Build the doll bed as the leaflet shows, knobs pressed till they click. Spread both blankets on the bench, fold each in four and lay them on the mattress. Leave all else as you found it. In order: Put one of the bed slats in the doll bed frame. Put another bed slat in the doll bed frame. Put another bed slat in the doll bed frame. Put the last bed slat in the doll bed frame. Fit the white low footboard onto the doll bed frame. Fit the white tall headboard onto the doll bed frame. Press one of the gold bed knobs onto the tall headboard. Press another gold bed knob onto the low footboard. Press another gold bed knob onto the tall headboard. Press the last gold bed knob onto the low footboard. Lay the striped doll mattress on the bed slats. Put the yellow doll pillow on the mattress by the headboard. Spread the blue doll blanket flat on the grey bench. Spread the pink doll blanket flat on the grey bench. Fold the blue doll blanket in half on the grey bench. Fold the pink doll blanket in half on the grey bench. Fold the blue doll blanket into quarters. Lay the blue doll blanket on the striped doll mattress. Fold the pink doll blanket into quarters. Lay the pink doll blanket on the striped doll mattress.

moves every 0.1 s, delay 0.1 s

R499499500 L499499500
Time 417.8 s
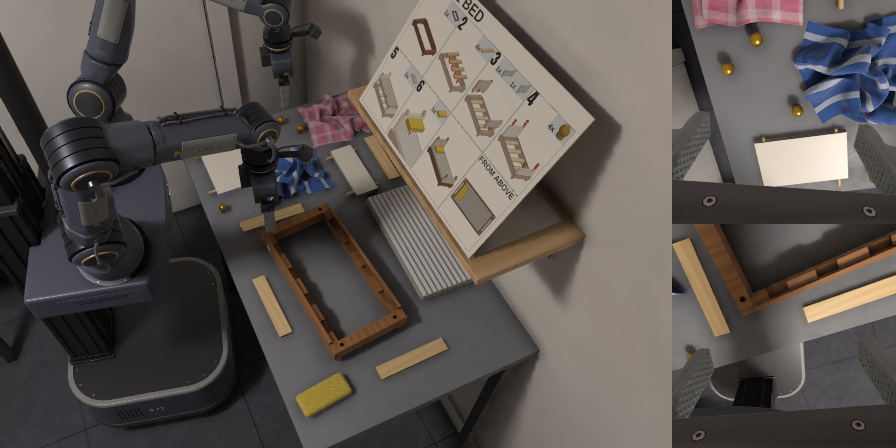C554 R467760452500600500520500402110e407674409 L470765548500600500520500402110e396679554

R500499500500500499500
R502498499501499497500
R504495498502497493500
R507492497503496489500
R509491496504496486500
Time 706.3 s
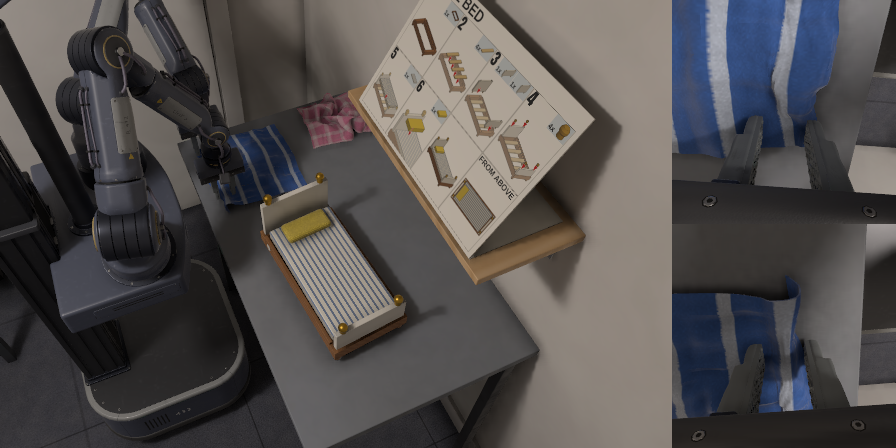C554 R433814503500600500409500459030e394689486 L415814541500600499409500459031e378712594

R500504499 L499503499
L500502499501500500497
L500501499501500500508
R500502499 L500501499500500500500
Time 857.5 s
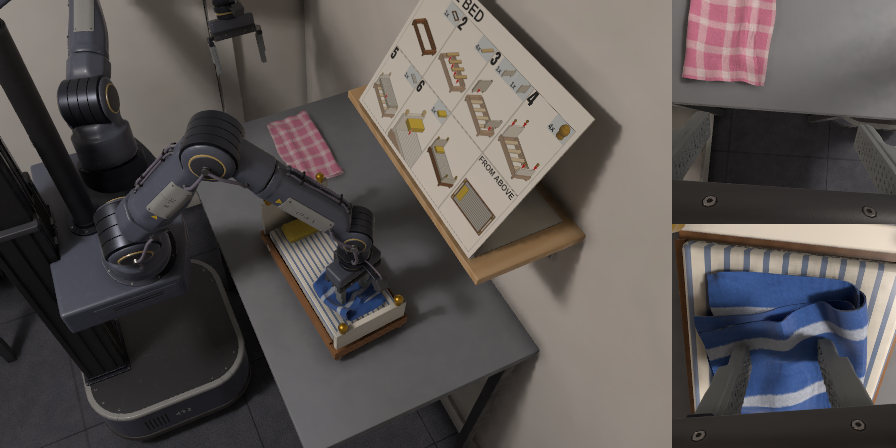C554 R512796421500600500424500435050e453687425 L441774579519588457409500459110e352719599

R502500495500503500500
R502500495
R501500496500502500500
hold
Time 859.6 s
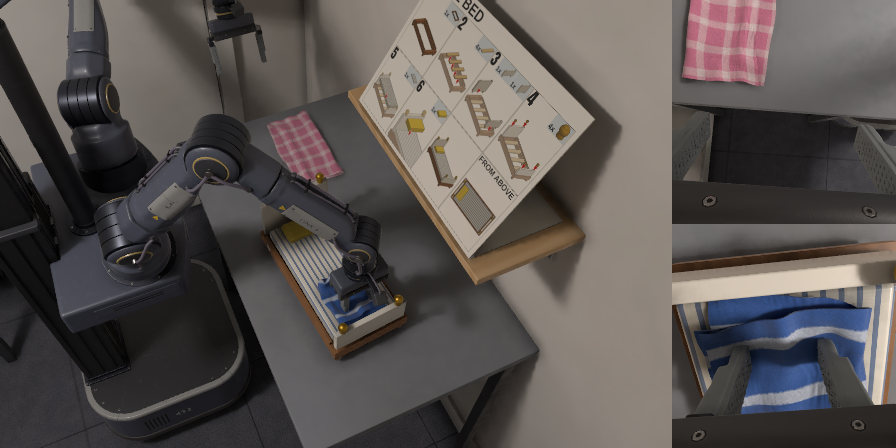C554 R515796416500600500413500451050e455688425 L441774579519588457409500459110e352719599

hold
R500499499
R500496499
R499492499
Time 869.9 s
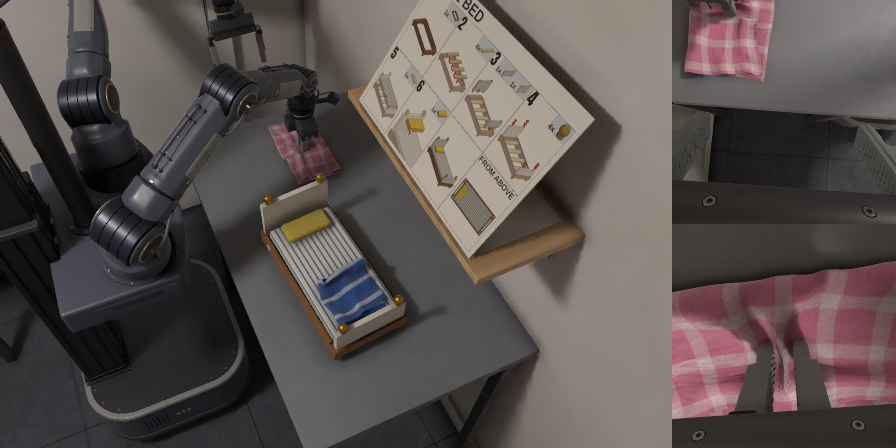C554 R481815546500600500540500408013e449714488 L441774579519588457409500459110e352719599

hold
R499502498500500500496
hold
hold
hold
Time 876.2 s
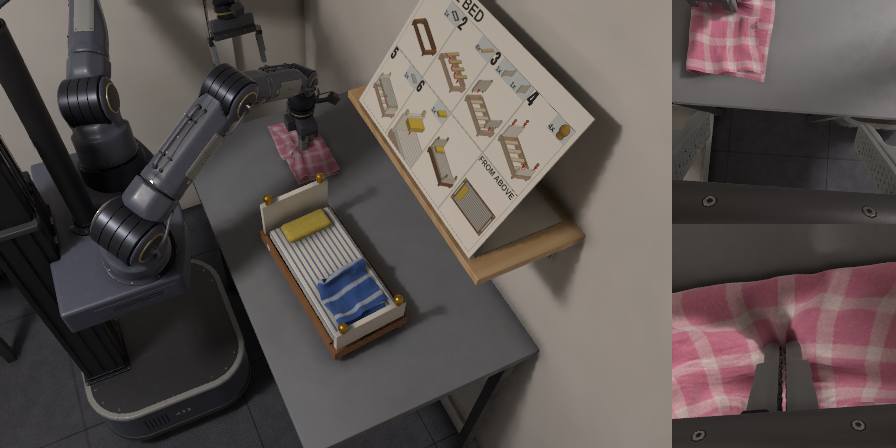C554 R481815546500600499539500408013e449714488 L441774579519588457409500459110e352719599

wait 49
R500497499
R500494499
R500490499
R499488499
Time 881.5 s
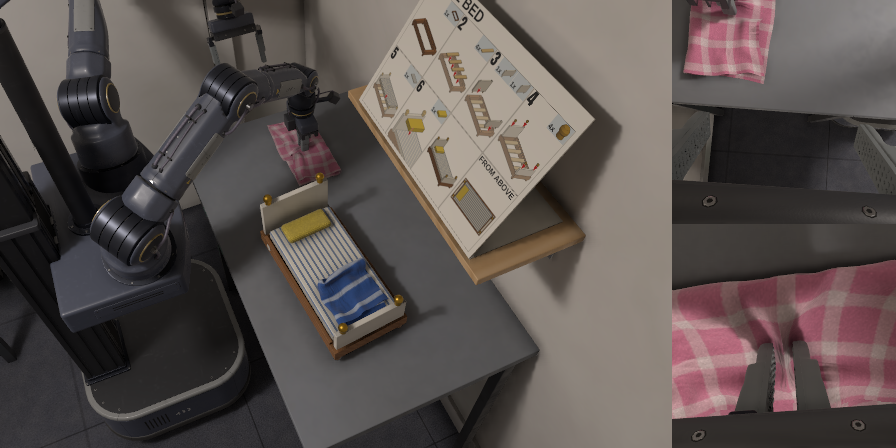C554 R481814546500600500539500408013e449714488 L441774579519588457409500459110e352719599

R498486499
R497486498500500500506
R494488496
R489491494500500500518
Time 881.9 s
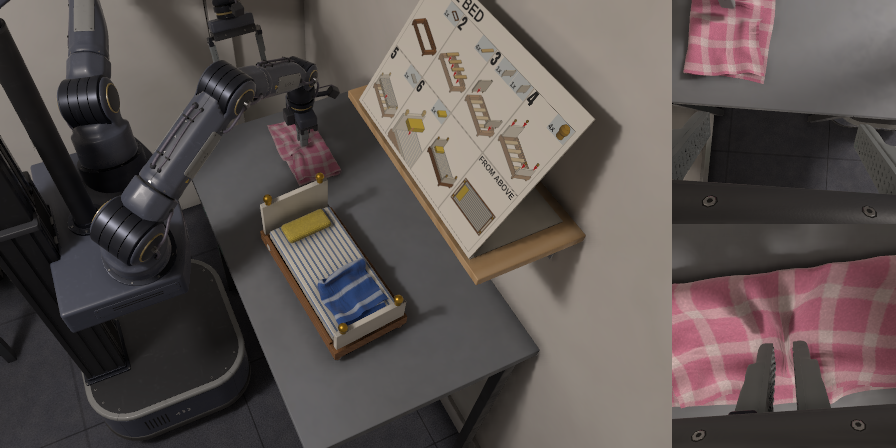C554 R481809546500600500539500408013e448711486 L441774579519588457409500459110e352719599

R484493492
R480495490500500500513
R480498490
R480502491
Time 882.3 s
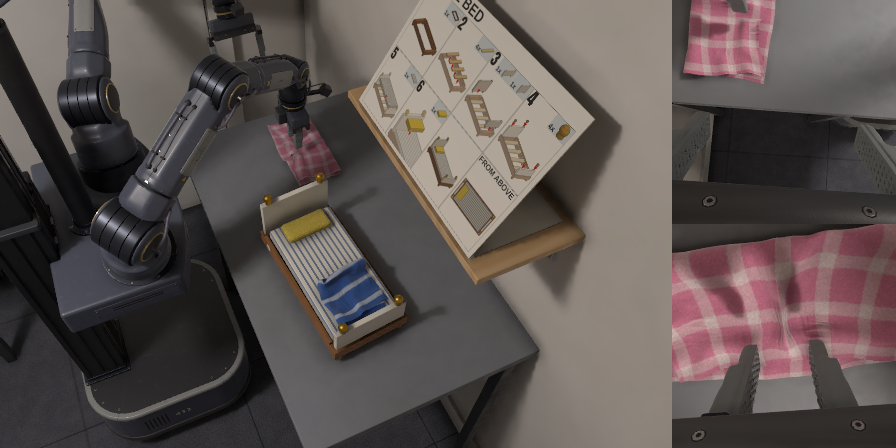C554 R475806543500600499539500408037e445705484 L441774579519588457409500459110e352719599

R484505492
R488506493
R492506495
R494505497
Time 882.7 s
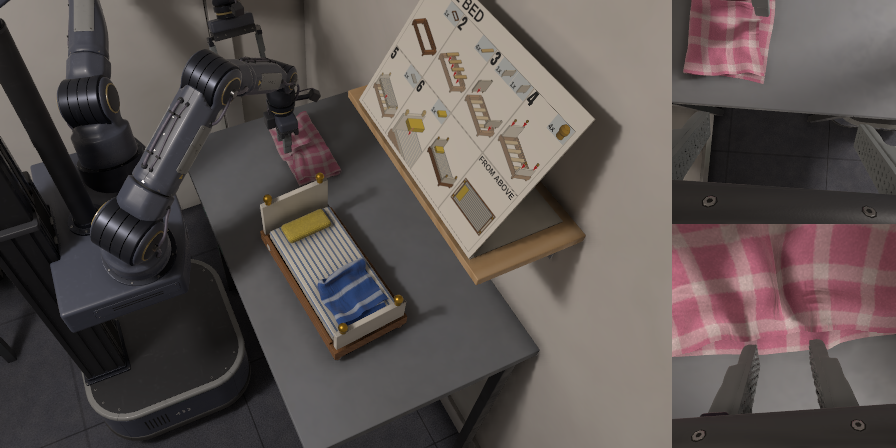C554 R468808540500600499540500408037e442702483 L441774579519588457409500459110e352719599

R497502498
hold
hold
hold
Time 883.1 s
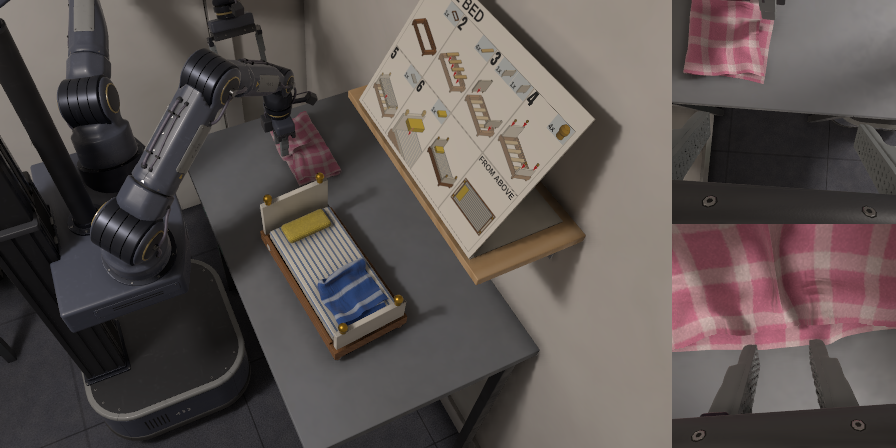C554 R467809540500600499539500408037e442702483 L441774579519588457409500459110e352719599

R499501499
R499503499
R499507498
R499509498
R499509498
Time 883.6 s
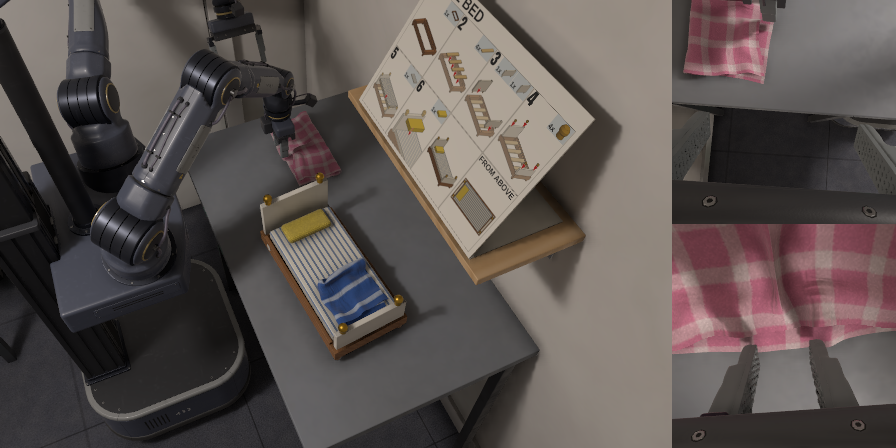C554 R467812539500600499539499408037e443703484 L441774579519588457409500459110e352719599

R499508498
R499507498
R499506499
hold
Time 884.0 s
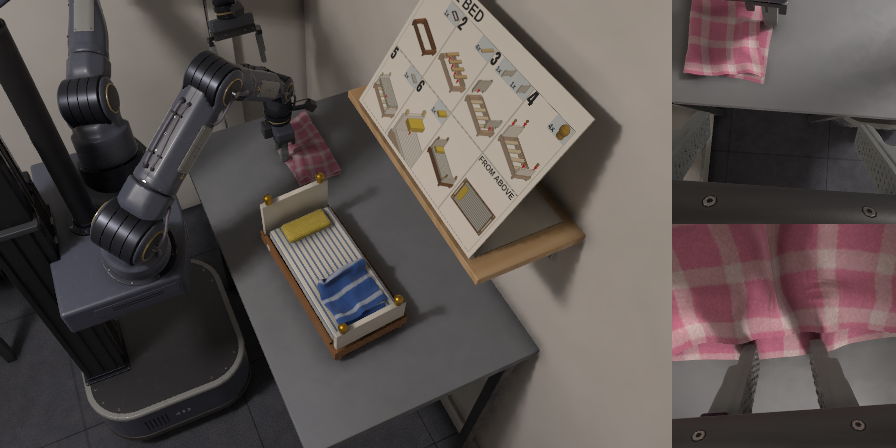C554 R467815539500600499539499408037e443704485 L441774579519588457409500459110e352719599

R500502499
hold
hold
R500502499500500500494
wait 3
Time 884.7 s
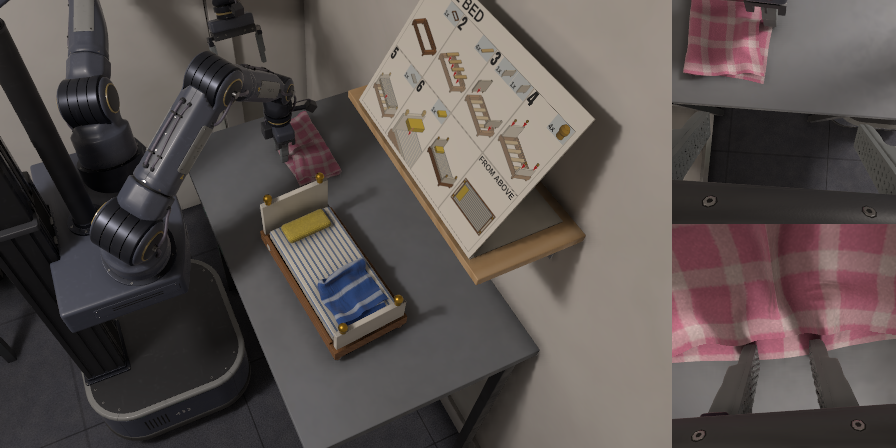C554 R467815539500600500540500408034e443705485 L441774579519588457409500459110e352719599

hold
hold
R499502498500500500496
hold
hold
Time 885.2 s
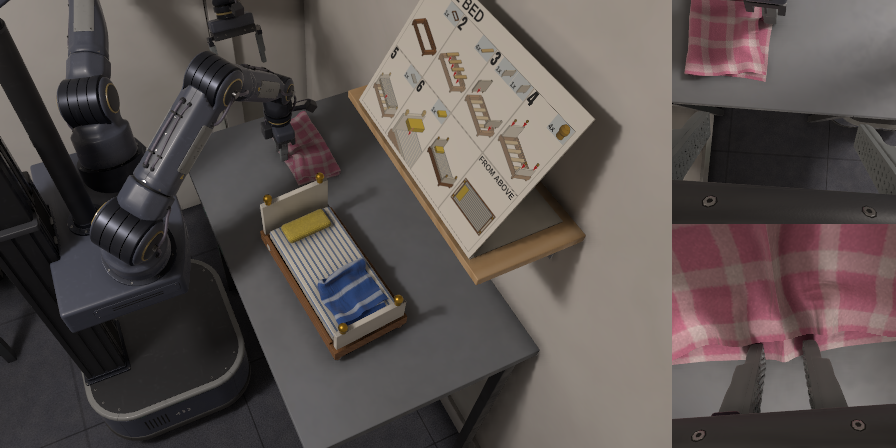C554 R467815539500600500539500408028e443705485 L441774579519588457409500459110e352719599

hold
R499502498500500500494
hold
hold
hold
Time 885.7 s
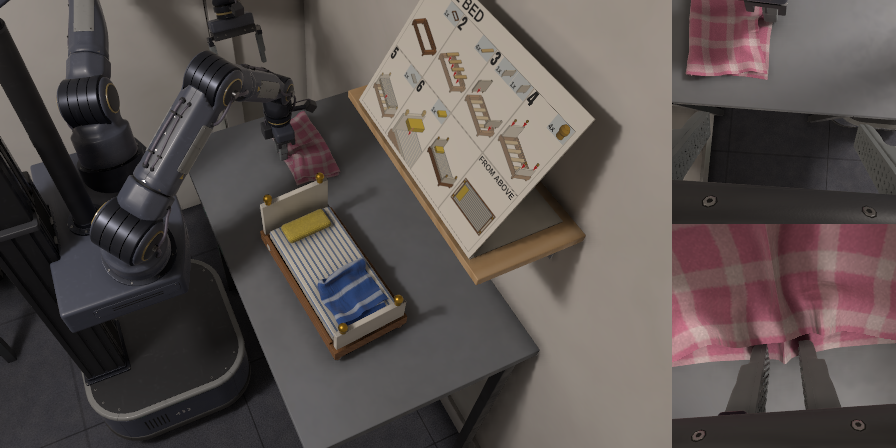C554 R467815539500600500539500408022e443704485 L441774579519588457409500459110e352719599

R499502499500500500496
hold
hold
R499502498
R499502498500500500495
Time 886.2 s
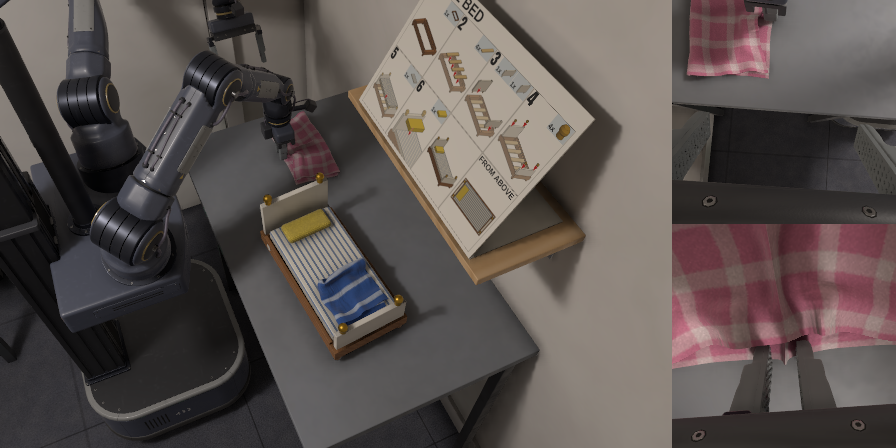C554 R467815539500600500539500408018e443704485 L441774579519588457409500459110e352719599

hold
hold
hold
R499502498499500501496
hold
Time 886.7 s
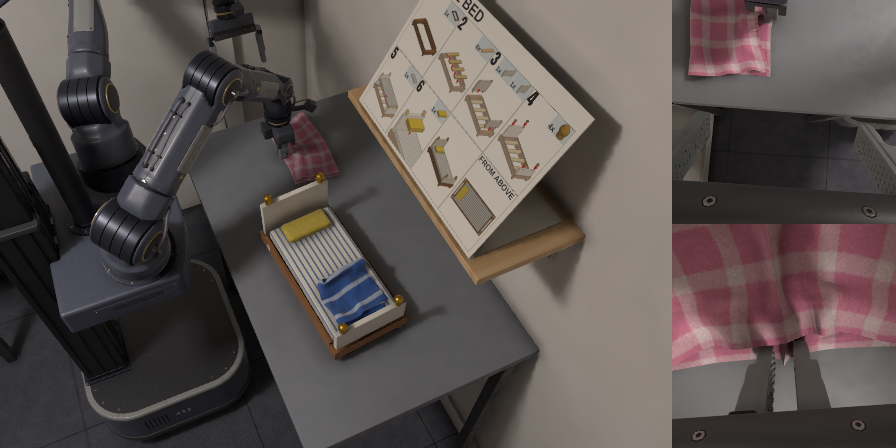C554 R467815539501600500539500408009e443705485 L441774579519588457409500459110e352719599

hold
hold
R499502498500499500495
R499502498500499500495
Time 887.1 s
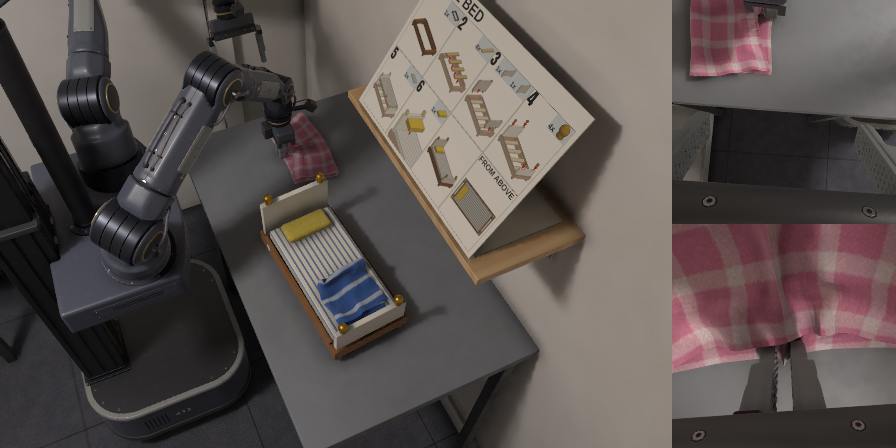C554 R467815539500600500539500408003e443705485 L441774579519588457409500459110e352719599

R499502499500500500500
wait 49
R499501499
R499499499501500499500
R499496499502500497500
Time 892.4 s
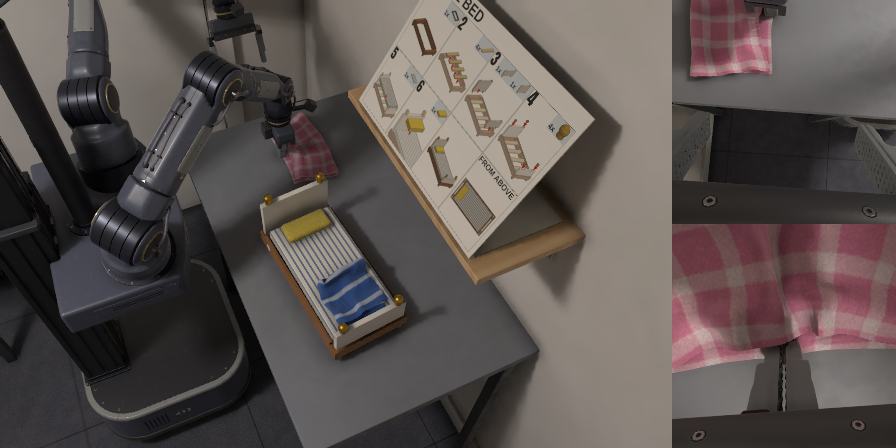C554 R467815539500600500540500408002e443705485 L441774579519588457409500459110e352719599

R499492498502500496500
R499490499502500495500
R499490499502500494500
R499491499503500493500
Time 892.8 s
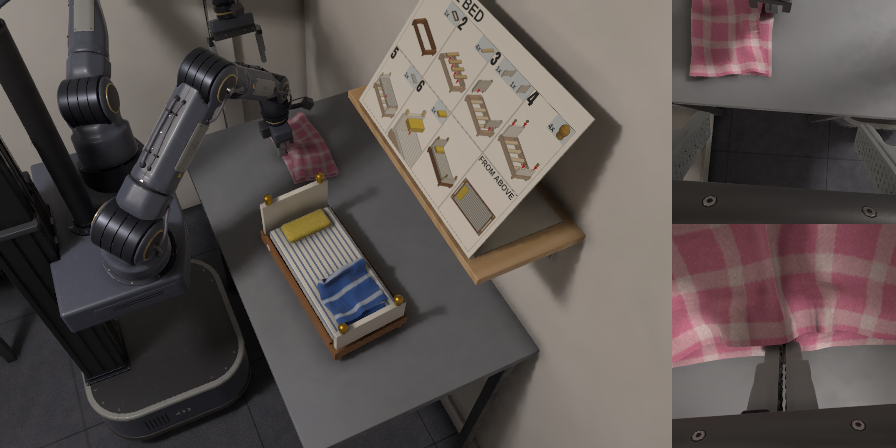C554 R467812539506600503540500408002e439700484 L441774579519588457409500459110e352719599

R500492498503500492500
R500492499504500491500
R499493499504500491500
R499493499504500491500
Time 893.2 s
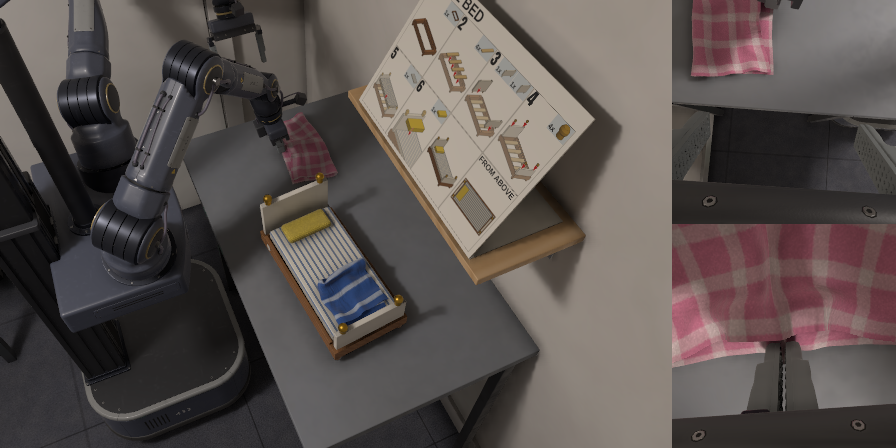C554 R467809539518598508540500408002e432696484 L441774579519588457409500459110e352719599

R500493499503500492500
R500494499502500494500
R500496499502500496500
hold
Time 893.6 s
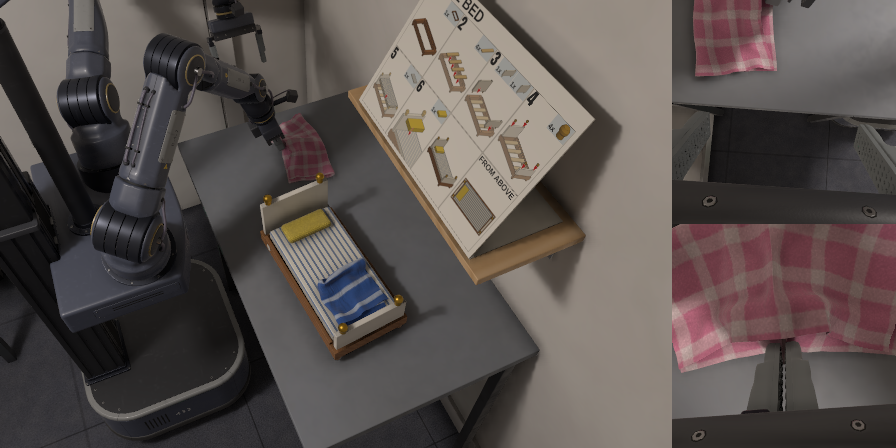C554 R467807539527596511540500408002e426694485 L441774579519588457409500459110e352719599

hold
hold
R499499499500500500513
hold
hold
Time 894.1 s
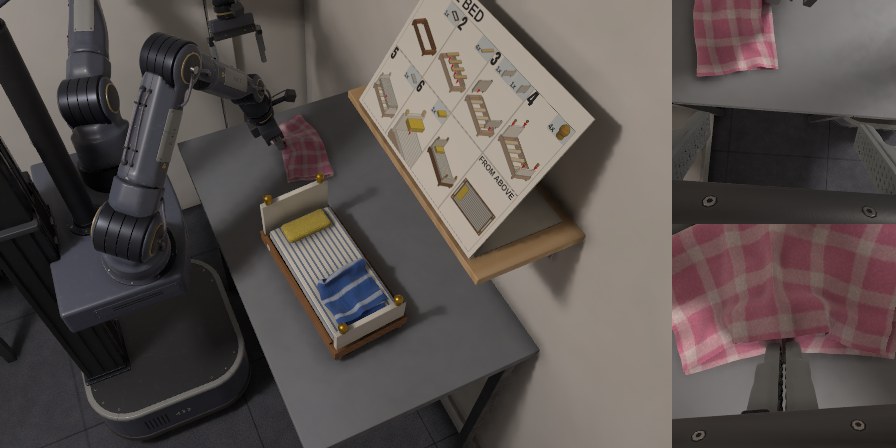C554 R467807539528595512540500408002e425693485 L441774579519588457409500459110e352719599

hold
hold
hold
hold
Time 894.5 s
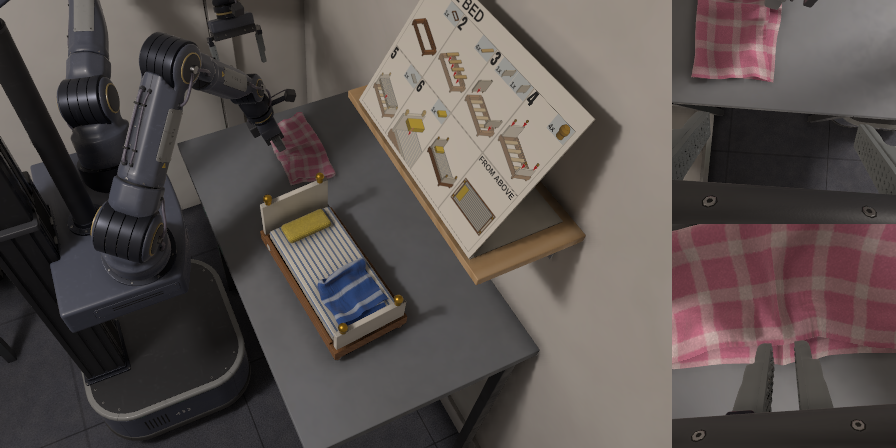C554 R467807539528595512540500408015e425693485 L441774579519588457409500459110e352719599

R500498498
R499495498499500501503
R498491498499500502500
R498487499499500503505
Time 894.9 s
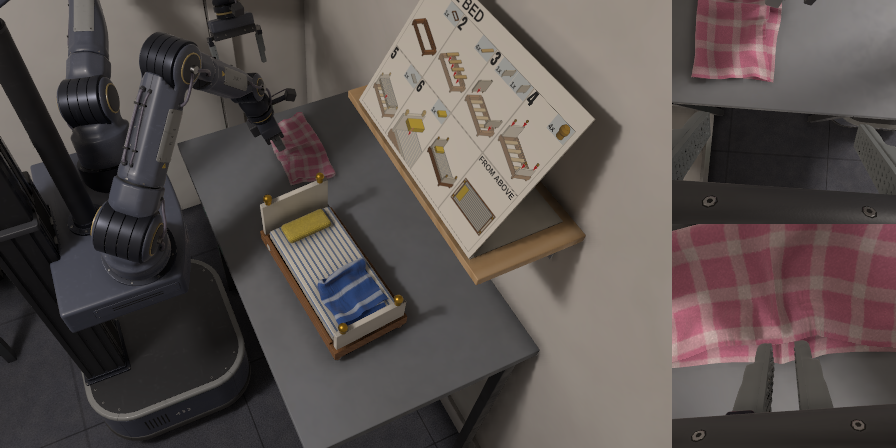C554 R466805539527596511540500408015e426692484 L441774579519588457409500459110e352719599

R500486499498500505500
R503487500498500506510
R507490502498500507500
R512492505497500507510
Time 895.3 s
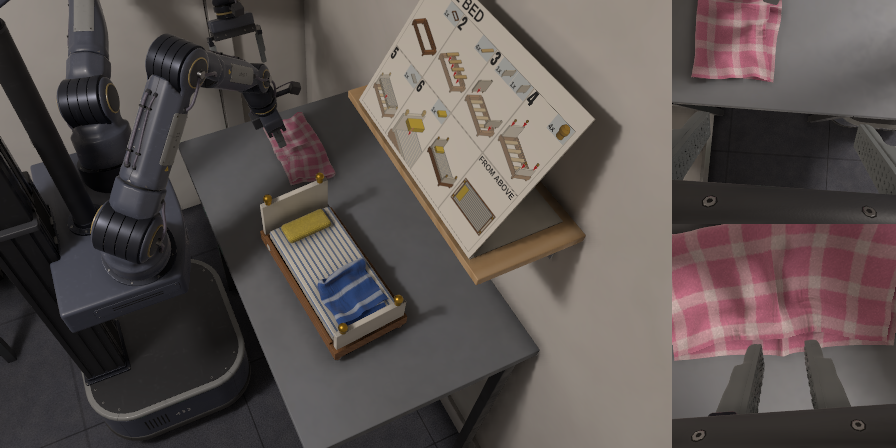C554 R468800540519598508540500408030e431692480 L441774579519588457409500459110e352719599

R516495507497500508500
R517497507497500508505
R516499506497500508500
R514500506497500507500
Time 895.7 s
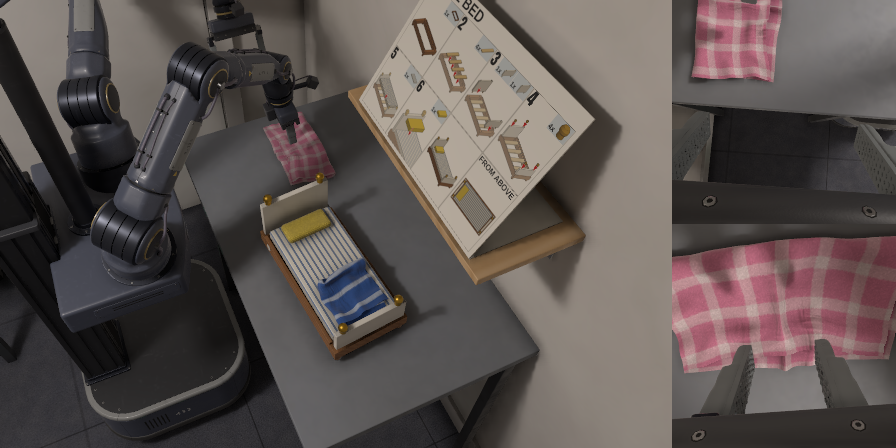C554 R474799542510599504540500408045e438696481 L441774579519588457409500459110e352719599

R512503504497500506500
R510505503498500505500
R508505502499500503500
R505503501500500502500
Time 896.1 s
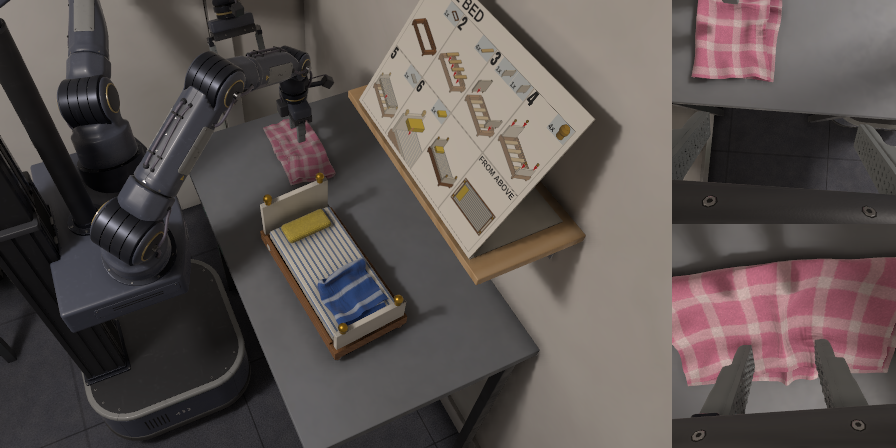C554 R479801545501600500540500408045e444704483 L441774579519588457409500459110e352719599

hold
hold
hold
R500498498500500500500 L500500498500498500500
R501496496 L501502496501495501490
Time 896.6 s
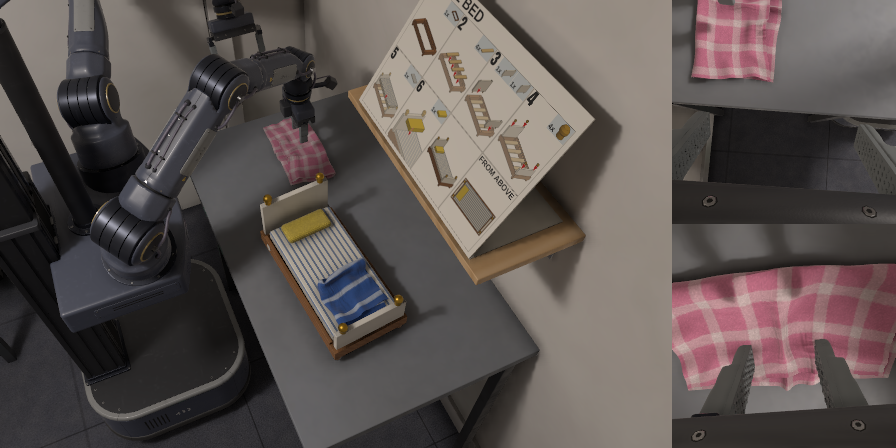C554 R479801545500600500540500408045e446706484 L441774579519588457409500459110e352719599

R502493493499500501500 L502504493503491502500
R502492491499500502500 L503505491505488503483
R503491489499500503500 L503506491505485503500
R503491488499500503500 L503507491505484504475
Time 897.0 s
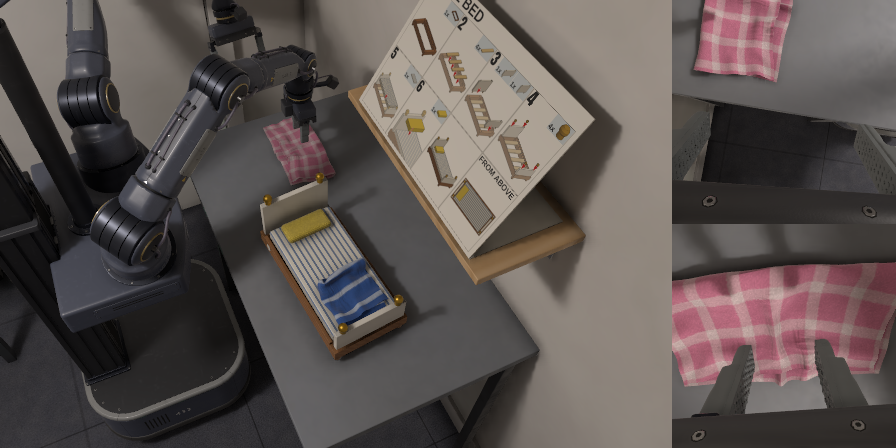C554 R480799543498600499540500408045e447704482 L442776577522591464416499446104e352713597

R503490488499500503500 L503507490505484504500
R503491488499500503500 L503507490505484504493
R503492488499500502500 L504507489505485504500
R503493487499500502500 L505508488504484504495e513488492
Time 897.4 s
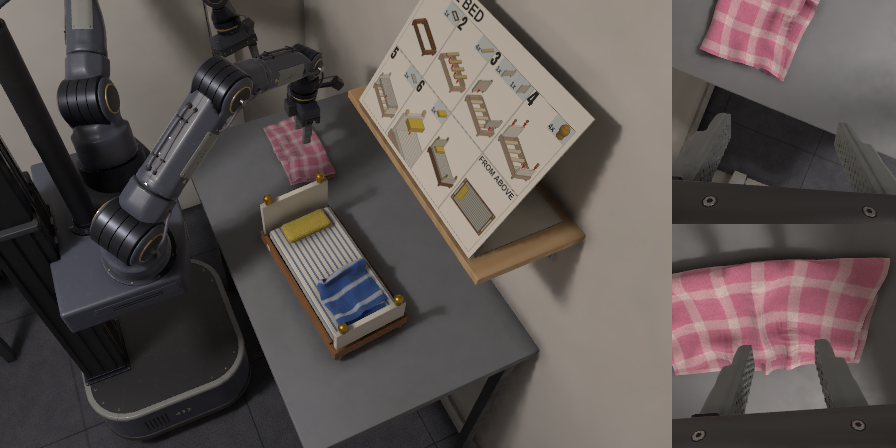C554 R482795538494600497540500408045e449703479 L444780574524594476430499428078e355705592

R503493487499500503500 L506508486503484504500e516490493
R504494486499500503500 L507509485503484504495e518491494
R504495487499500502500 L507508484502484504500
R503495486499500502500 L507509483502484505495
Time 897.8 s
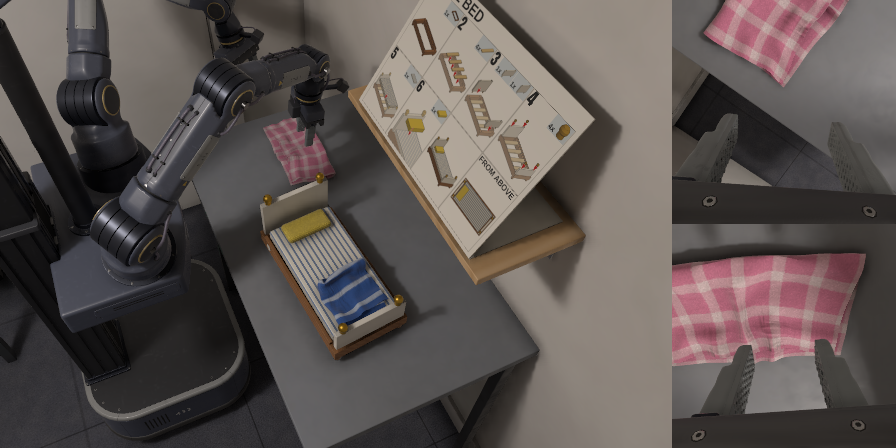C554 R484793533490599496540500408045e450701475 L447784568522596485448499415068e362701589

R503496486499500503500 L507509484502484505500
R503496485499500503500 L508509483502484505495
R503497485499500502500 L508509483502483504500
R503496486499500502500 L507509483502483504495
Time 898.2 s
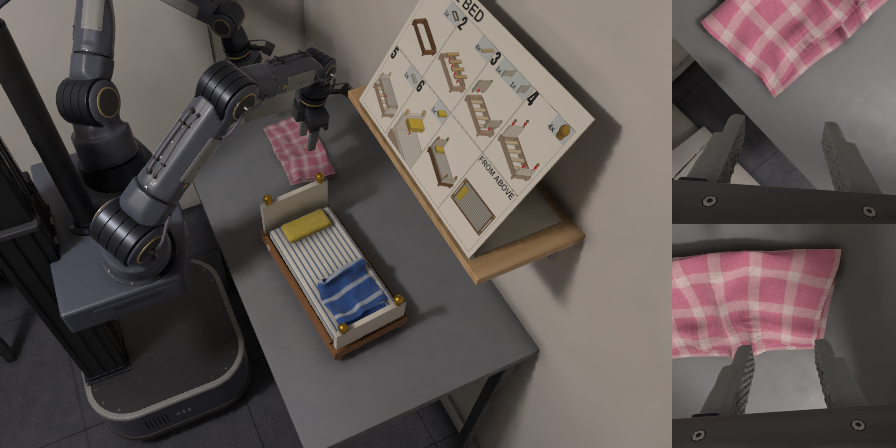C554 R485791528486599494540500408045e452700472 L450788562518598492469498405058e372699586

R504497485499500502500 L507509484502483505500
R504497485499500503500 L507510484502484505496
R503497485499500503500 L508511482501484505500
R503496486499500502500 L509512481501483504497e529508495
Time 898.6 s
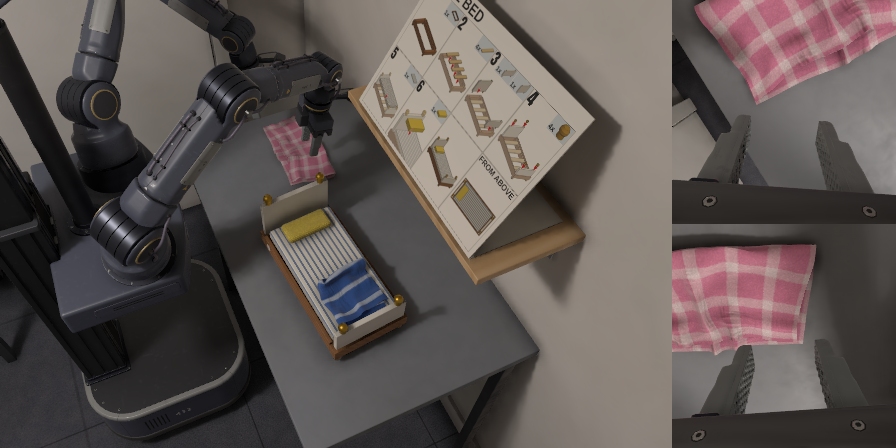C554 R487791523484598493540500408045e453700470 L453791556513599498489499401049e380699584

R503496485499500502500 L510513480500483504500
R504496485499500502500 L511515479500483504500
R503497485499500503500 L512515478499484504500
R503497486499500502500 L512515478499484504495
